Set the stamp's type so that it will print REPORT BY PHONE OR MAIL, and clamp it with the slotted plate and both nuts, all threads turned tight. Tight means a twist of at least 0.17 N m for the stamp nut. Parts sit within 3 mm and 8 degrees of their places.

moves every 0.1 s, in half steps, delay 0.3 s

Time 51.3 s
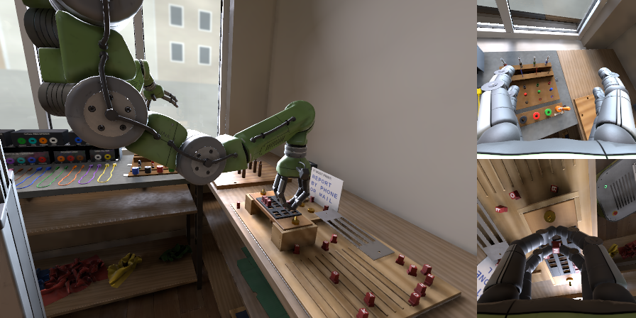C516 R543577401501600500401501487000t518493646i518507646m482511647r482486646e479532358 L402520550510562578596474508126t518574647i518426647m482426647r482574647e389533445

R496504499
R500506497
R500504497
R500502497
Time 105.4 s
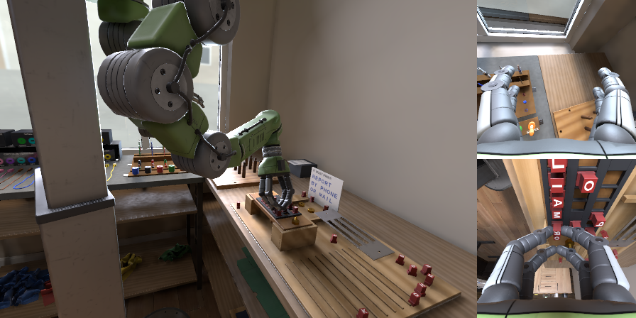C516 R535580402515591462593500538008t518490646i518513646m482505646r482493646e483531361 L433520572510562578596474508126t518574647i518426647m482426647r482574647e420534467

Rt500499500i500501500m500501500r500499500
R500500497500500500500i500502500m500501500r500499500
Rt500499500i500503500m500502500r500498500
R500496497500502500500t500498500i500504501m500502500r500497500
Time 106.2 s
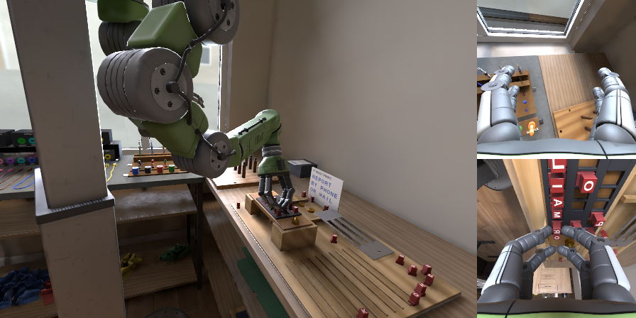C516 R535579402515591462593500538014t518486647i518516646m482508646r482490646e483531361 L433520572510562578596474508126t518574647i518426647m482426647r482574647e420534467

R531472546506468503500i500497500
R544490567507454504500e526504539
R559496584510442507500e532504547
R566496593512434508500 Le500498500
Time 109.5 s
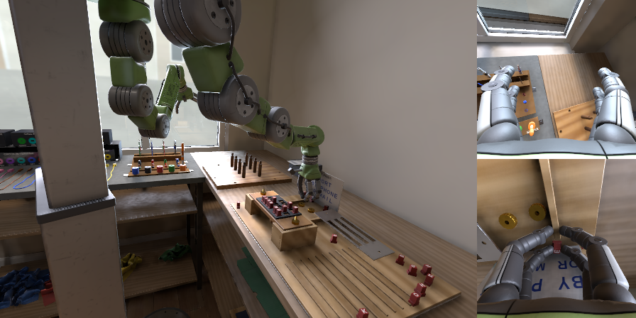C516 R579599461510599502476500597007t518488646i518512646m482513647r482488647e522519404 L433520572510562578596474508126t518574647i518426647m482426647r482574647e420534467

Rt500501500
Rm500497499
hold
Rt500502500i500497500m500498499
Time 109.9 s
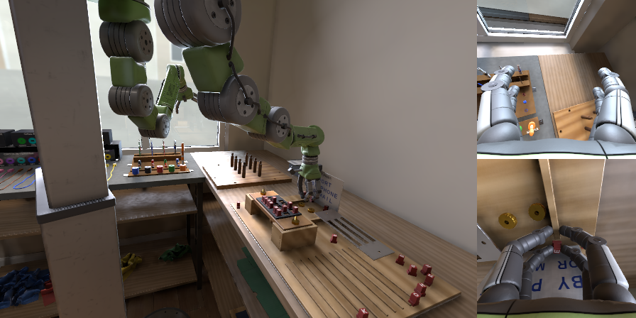C516 R579599462510599502476500597009t518487646i518512647m482513647r482487647e522519404 L433520572510562578596474508126t518574647i518426647m482426647r482574647e420534467

R499494499t500505500i500495500m500499500
R499486499t500500501i500495500
R496474496t500502499i500496498m500495498r500506498
R491462492t500504497i500493496m500490496r500510496
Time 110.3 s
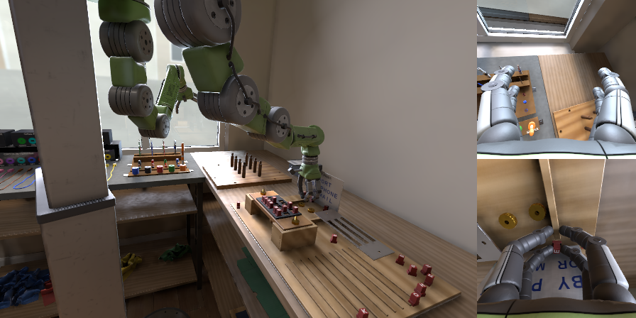C516 R579599462510599502476500597007t518488647i518511647m482513647r482487647e522519404 L433520572510562578596474508126t518574647i518426647m482426647r482574647e420534467

R483434483500508500500r500510496
R472412471500520500500i500496498
R462412453500540500500
R455430435499560501500
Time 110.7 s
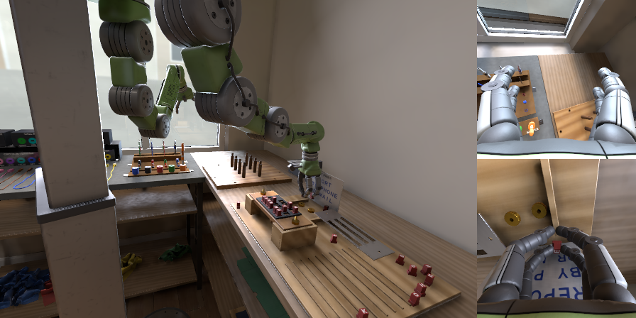C516 R578594461511599503476500597000t518491646i518506645m482512647r482488647e520519402 L433520572510562578596474508126t518574647i518426647m482426647r482574647e420534467

R444458416500576503500
R436484405500584503500t500500501i500501500m500495498r500506498
R431498398497586503500t500500501
R434500398497586503500t500501500e445516433 Le501502501
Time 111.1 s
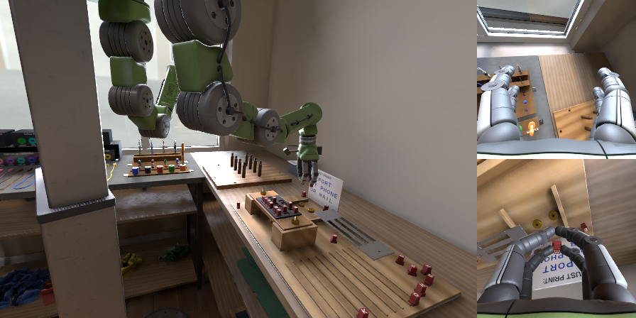C516 R571577452512599500504499600000t518492645i518505645m482512647r482488647e513521394 L433520572510562578596474508126t518574647i518426647m482426647r482574647e420534467

R437502401499584501500t500503498i500496498m500491496r500509496
R444502408499578501500
R457502426497560503500m500491497
R470502447497542503500t500499500i500499500m500495498r500505498
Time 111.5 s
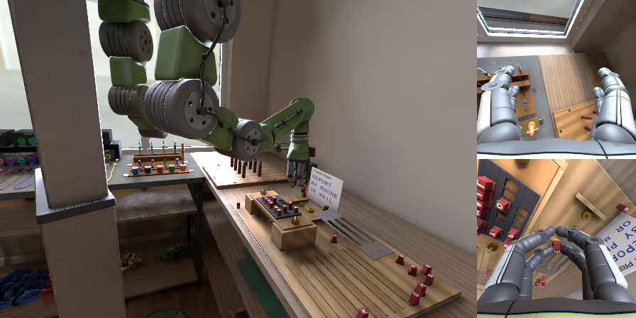C516 R557574432509599495561499579000t518492646i518507645m482513647r482488647e500526379 L433520572510562578596474508126t518574647i518426647m482426647r482574647e420534467

R484508471499524501500
R494512489
R498514496t500503499i500496499m500491497r500509497
R500512497
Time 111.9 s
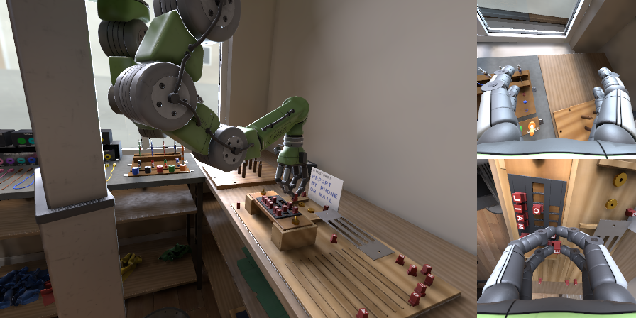C516 R547574416505599491589499545000t518492645i518506644m482512646r482488646e491529368 L433520572510562578596474508126t518574647i518426647m482426647r482574647e420534468

R500508497
Rt500500501i500501500m500495498r500505498
Rt500500501
Rt500501500
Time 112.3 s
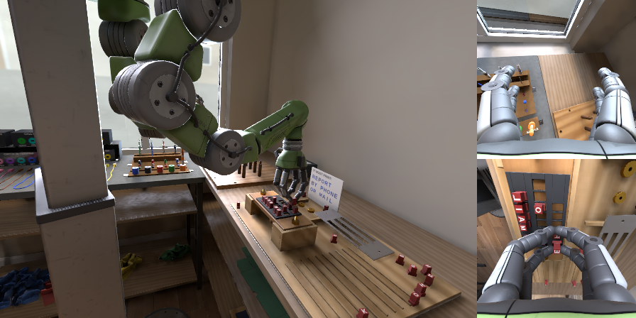C516 R546577415504599491591500542000t518492645i518505645m482512646r482488647e490530367 L433520572510562578596474508126t518574647i518426647m482426647r482574647e420534468

Rt500503498i500496498m500491497r500509496
hold
hold
Rt500499500i500499500m500495498r500505498
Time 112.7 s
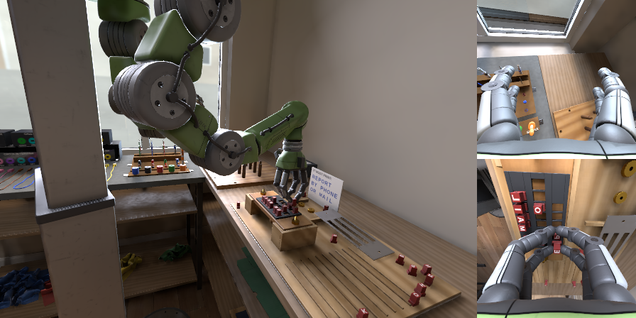C516 R546577415504599491591500542000t518492646i518506645m482512646r482488647e490531367 L433520572510562578596474508126t518574647i518426647m482426647r482574647e420534468

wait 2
Rt500503499i500496499m500491497r500509497
Ri500496498
hold
Rt500501500i500501500m500495498r500505498
Rt500501500
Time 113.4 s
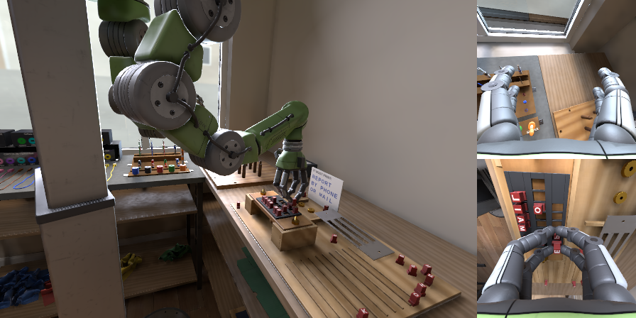C516 R546577415504599491591500542000t518491645i518505645m482512646r482488646e490531367 L433520572510562578596474508126t518574647i518426647m482426647r482574647e420534468

Rt500501500
Rt500502499i500496499m500491497r500509497
Ri500496498
R499504499t500502499i500496498
R497514497t500499500i500500499m500495498r500506498
R497520497499502501500t500499500i500501500
R499518499t500501500i500500501
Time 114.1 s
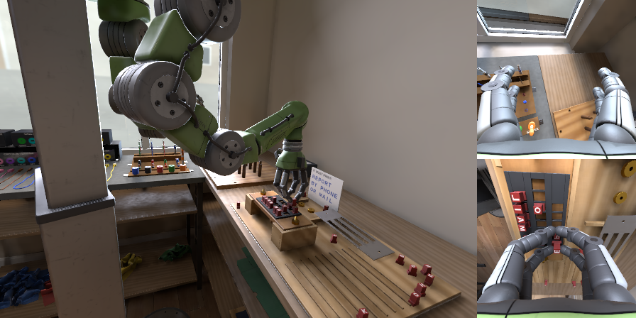C516 R546578415504599491591500542000t518492645i518505645m482512647r482488647e490531367 L433520572510562578596474508126t518574647i518426647m482426647r482574647e420534468

R499512499t500503499i500496499m500491497r500509497
R500508497
R500506497r500509496
Rt500499500i500500499m500494498r500505498
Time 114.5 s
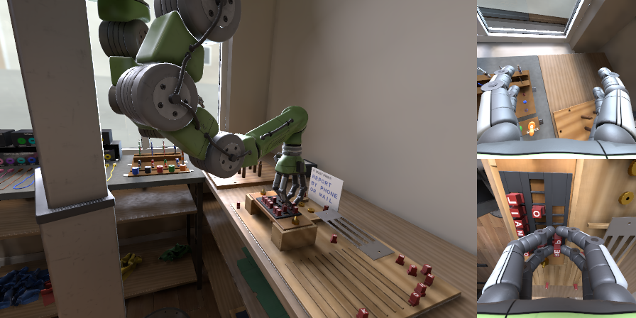C516 R546581415503599490591501541000t518492645i518506645m482513647r482488647e490532367 L433520572510562578596474508126t518574647i518426647m482426647r482574647e420534468

Rt500499500i500500499
Rt500501500i500500499
Rt500503499i500496499m500491497r500509497
Rm500491496
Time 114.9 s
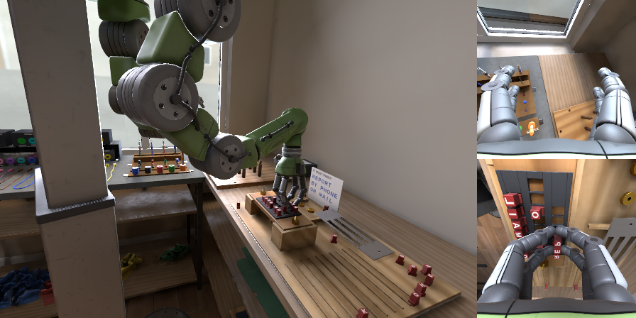C516 R546582415504599490591501541000t518491645i518506645m482513647r482489647e490533367 L433520572510562578596474508126t518574647i518426647m482426647r482574647e420534468

hold
Rt500499500i500500501m500494498r500505498
Rt500499500i500501500
Rr500504498
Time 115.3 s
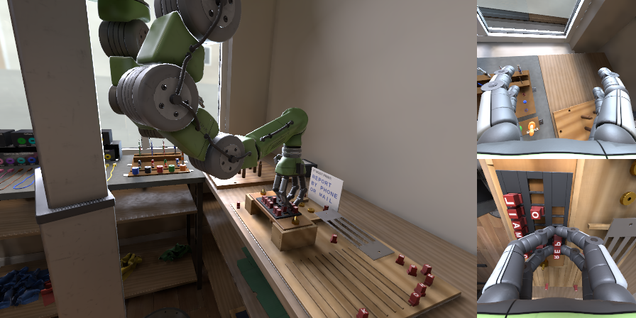C516 R546582415504599490591501541000t518492645i518505645m482513647r482489647e490533367 L433520572510562578596474508126t518574647i518426647m482426647r482574647e420534468

R499500499501498499500t500498500i500504500m500497498r500501498
R499498499t500493501i500509502m500502500r500496500
R499496499500500500500t500491501i500512502m500505500r500493500
R500492497m500505500r500493501
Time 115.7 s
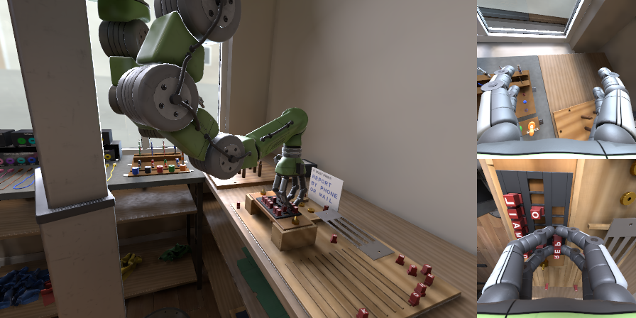C516 R546582415504599490591501541000t518491645i518506645m482513647r482489647e490533367 L433520572510562578596474508126t518574647i518426647m482426647r482574647e420534468

R500480497r500493501
R501472501500498500500r500497500
R506474514499488499500r500499500
R513482532499474499500
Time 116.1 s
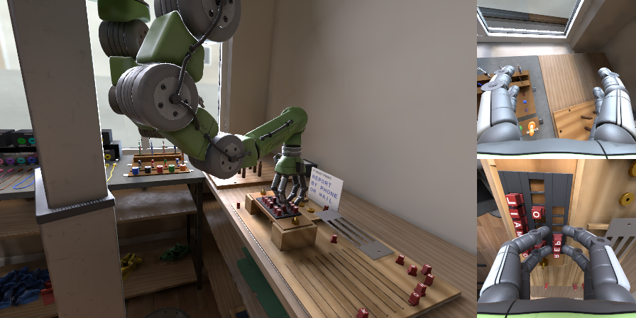C516 R546581415504599490591501541020t518482646i518517647m482518647r482483646e490532367 L433520572510562578596474508126t518574647i518426647m482426647r482574647e420534468

R525490560499452499500
R535498585499432499500r500501500
R543500602499418499500e545478568 Le500502500
R551500609500410497500e547474572
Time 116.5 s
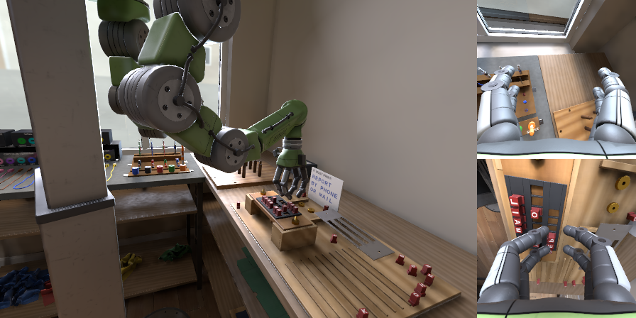C516 R548576420506599490584500554021t518482646i518519647m482519647r482481647e492530370 L433520572510562578596474508126t518574647i518426647m482426647r482574647e420534468

R554500612501406496500e547472572
R555508608503406494500 Le501498499
R556532606503408494500
R556556598504414496500
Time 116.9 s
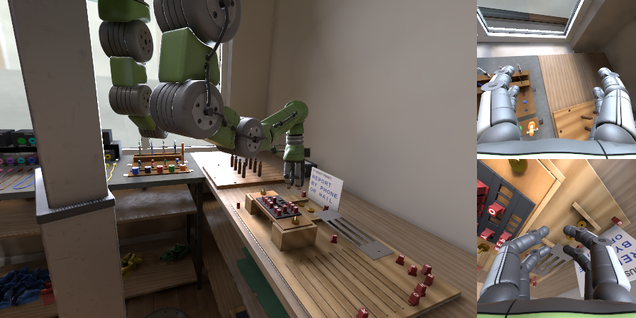C516 R558577443512599493538502592021t518482646i518519647m482519647r482482646e502525384 L433520572510562578596474508126t518574647i518426647m482426647r482574647e420534468

R547564581504430496500
R537560560504448496500
R522546532504470498500
R509532511504488498500
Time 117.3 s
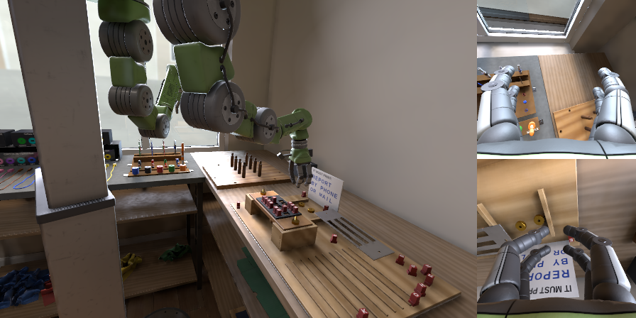C516 R570585465515599502475501597021t518482646i518519647m482519647r482482646e513520400 L433520572510562578596474508126t518574647i518426647m482426647r482574647e420534468

R501520499
R498512496
hold
R500502497
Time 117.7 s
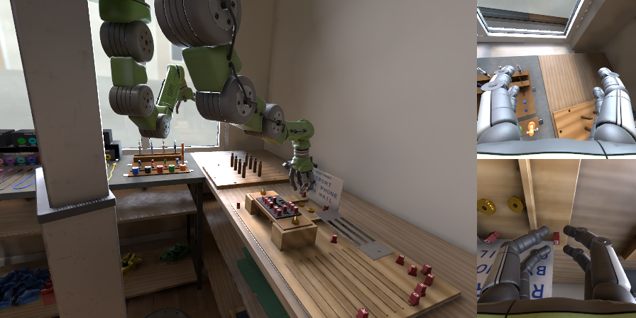C516 R574595472515599506457501590021t518482646i518519647m482519647r482482646e518517407 L433520572510562578596474508126t518574647i518426647m482426647r482574647e420534467

hold
hold
hold
hold
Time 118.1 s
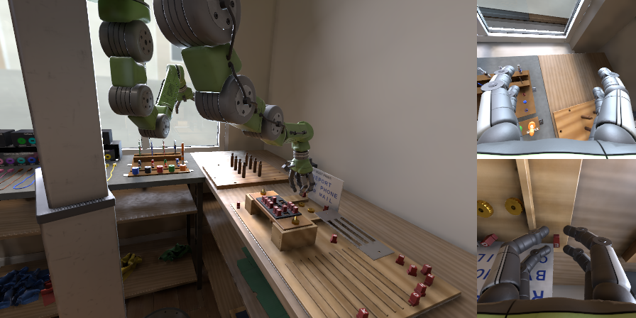C516 R574596472516599507457500590021t518482646i518519647m482519647r482482646e518518407 L433520572510562578596474508126t518574647i518426647m482426647r482574647e420534467

hold
R500510497t500504500i500495500m500496500r500504500
R500522497500502500500t500505500i500494500m500495500r500505500
R500516497t500505500i500494500m500495500
R499504499t500505500i500494500m500495500r500505500
Rt500505500i500494500m500495500r500505500
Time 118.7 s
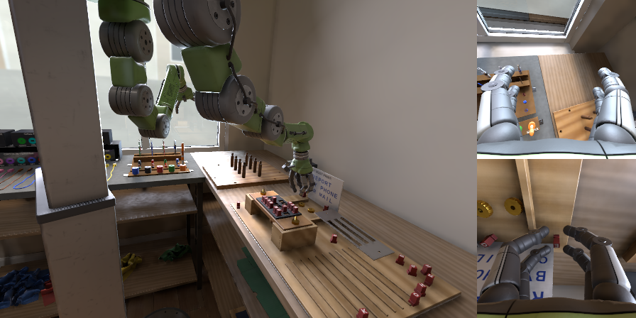C516 R574597472516598507457500590020t518482646i518518647m482518647r482482646e518518407 L433520572510562578596474508126t518574647i518426647m482426647r482574647e420534467

Rt500505500i500494500m500494500r500505500
Rt500505500i500494499m500499499r500500499
Rt500505500m500500499r500499499
Rt500501499i500497498m500494498r500506498
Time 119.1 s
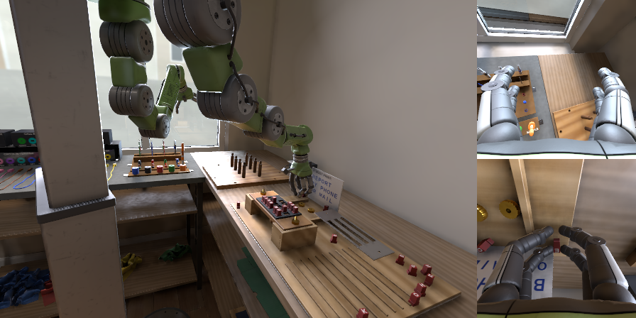C516 R574599472516599507458500591005t518489646i518510647m482513647r482487647e519519408 L433520572510562578596474508126t518574647i518426647m482426647r482574647e420534467

R500494497t500504497i500492496m500488496r500511496
R500480497t500502499i500495498m500491498r500508498
R498464496500498500500t500502499
R493436487500486500500
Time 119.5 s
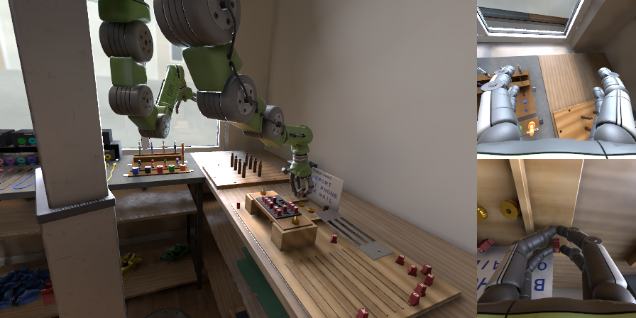C516 R574599472516599507458500591000t518493647i518507647m482513647r482487647e519519407 L433520572510562578596474508126t518574647i518426647m482426647r482574647e420534467

R487414476500468500500
R475418457500440500500m500493497
R466440443500416500500
R462468436499400501500i500496498
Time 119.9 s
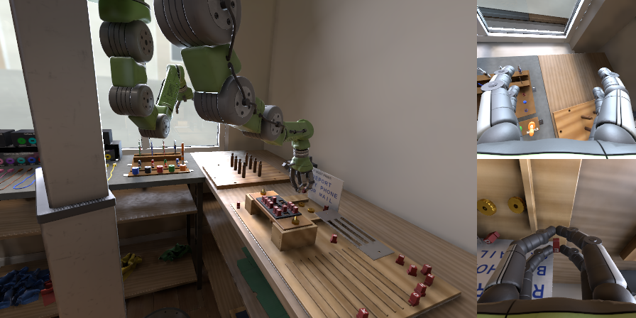C516 R573591471516598508454500589000t518493646i518506646m482511648r482487647e517519405 L433520572510562578596474508126t518574647i518426647m482426647r482574647e420534467

R462488436499394501500e479498447 Le501502501
R463498440499392501500
R465500444500392500500
R462500447500392500500
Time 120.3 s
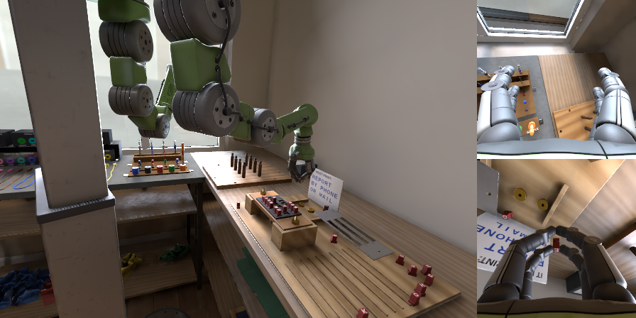C516 R567578461509598515414500551000t518493646i518506646m482511647r482487647e511521393 L433520572510562578596474508126t518574647i518426647m482426647r482574647e420534467

R462500450499392501500
R461500454497392500500
R459500456499392499500
R455500460500392500500
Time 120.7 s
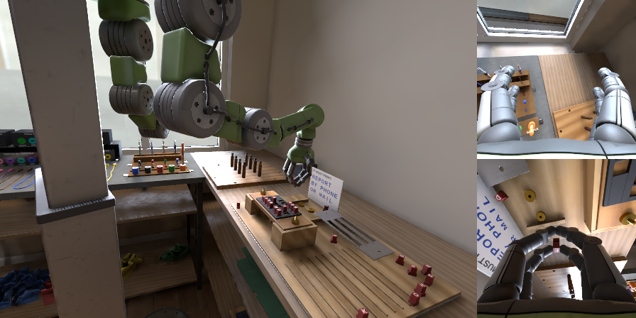C516 R559578449496598517403501474000t518493646i518505646m482511647r482487647e507520384 L433520572510562578596474508126t518574647i518426647m482426647r482574647e420534468

R454500461499392501500
R451498464499392501500e481498493
R451498467500398500500e477510489
R457500473500416500500e477514489 Le503496497
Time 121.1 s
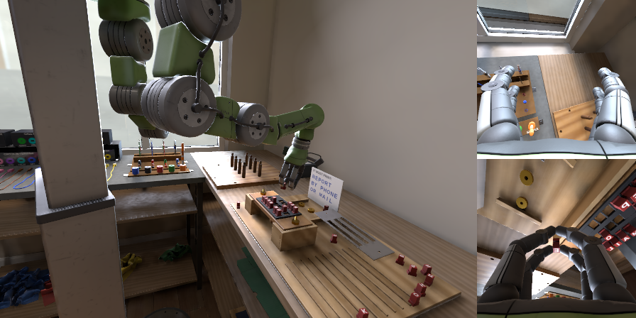C516 R550578440485599509451501413000t518493646i518505646m482511647r482487647e504517380 L433520572510562578596474508126t518574647i518426647m482426647r482574647e420534468

R467498480499440501500e483512492
R481500488499466501500e491510497
R493502493e497506500
R500502497t500502499e501502501
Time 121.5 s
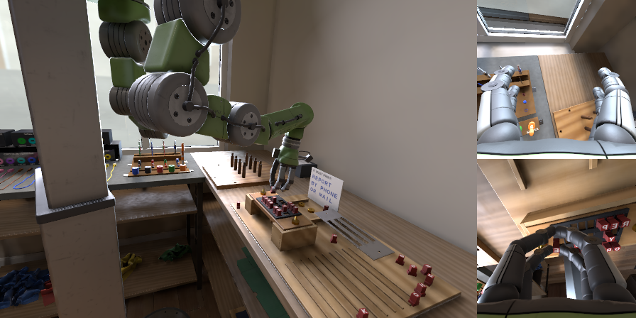C516 R540578433484599497521500402000t518493646i518505646m482511647r482487647e498517377 L433520572510562578596474508126t518574647i518426647m482426647r482574647e420534468

R500504497500500500500e501506501 Le501496496
R500504497e501506501
R500502497e501502501
Rt500502499
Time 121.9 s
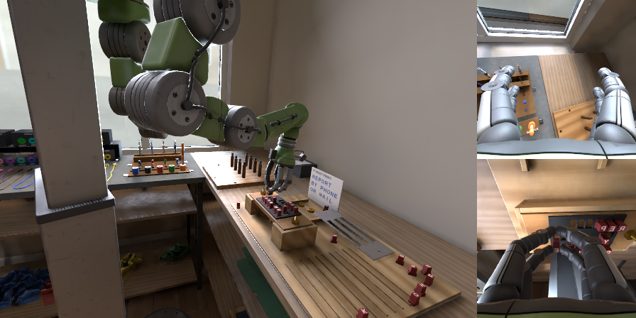C516 R537578432484598493536500407000t518493646i518505646m482511647r482487647e497519377 L433520572510562578596474508126t518574647i518426647m482426647r482574647e420535468

hold
hold
hold
hold
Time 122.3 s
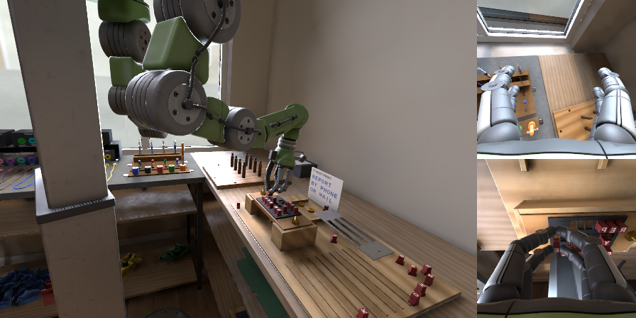C516 R537579432484598493536500407000t518492646i518505646m482511647r482487647e497520377 L433520572510562578596474508126t518574647i518426647m482426647r482574647e420534467

R499506499503500500500
R497510497
R498512496
R500510497
R500510497
R500506497
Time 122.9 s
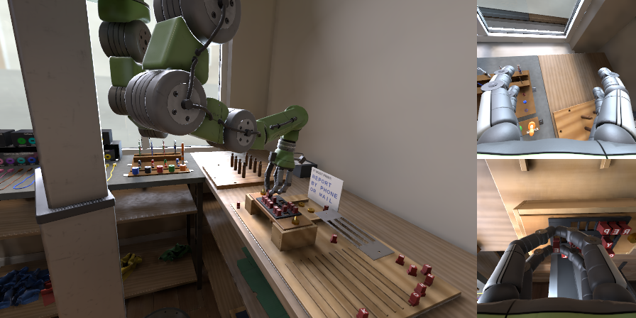C516 R537581432484599494536501407000t518492646i518505646m482511647r482487647e497520376 L433520572510562578596474508126t518574647i518426647m482426647r482574647e420534467

R500502497
hold
hold
R499500499t500501500i500498499m500494498r500507498
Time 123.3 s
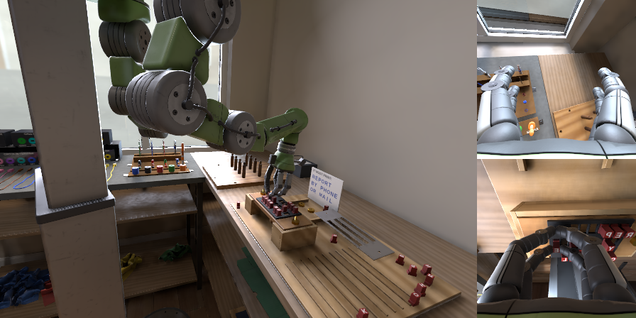C516 R537583431484599494536501407000t518492646i518505646m482511647r482487647e497521376 L433520572510562578596474508126t518574647i518426647m482426647r482574647e420534467

R499502499500498500500t500496500i500504500m500499499r500502499
R501500499t500491500i500511500m500505499r500496499
R500496497500502500500t500490500i500512500m500507499r500494499
R500490497i500510501r500494500
R500484497i500505501r500497500
R500474497
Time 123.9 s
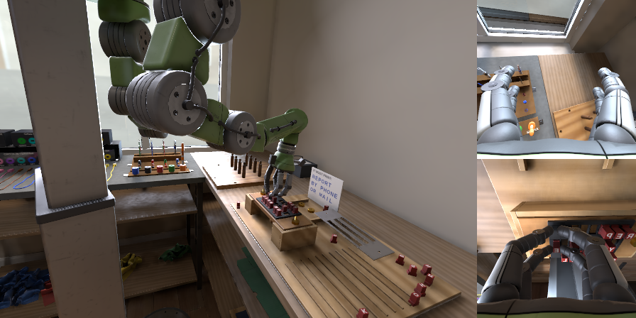C516 R537583432484599494537500407009t518486646i518511646m482514647r482486647e497522376 L433520572510562578596474508126t518574647i518426647m482426647r482574647e420534467

R500468497
R500472497
R500480497
hold
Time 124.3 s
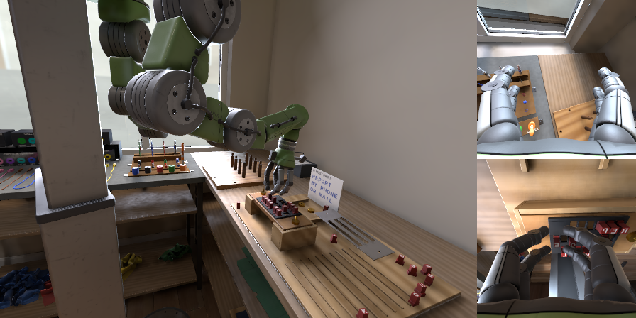C516 R537579431484599494536501407021t518481646i518518647m482519647r482482646e497520376 L433520572510562578596474508126t518574647i518426647m482426647r482574647e420534467

R499496499
hold
hold
B500499500
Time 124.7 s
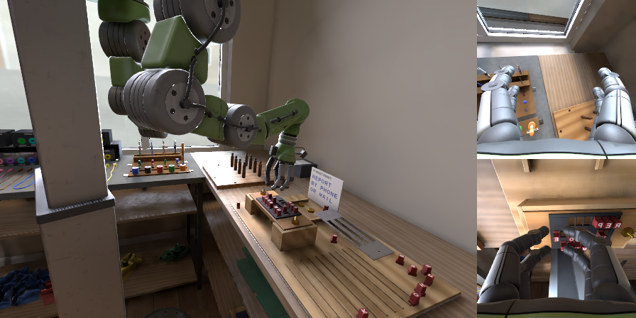C516 R537575431484599494536500407021t518481646i518518647m482519647r482482646e497518376 L433520572510562578596474508126t518574647i518426647m482426647r482574647e420534467

B501491500
B501476499
B501462498
B502457498
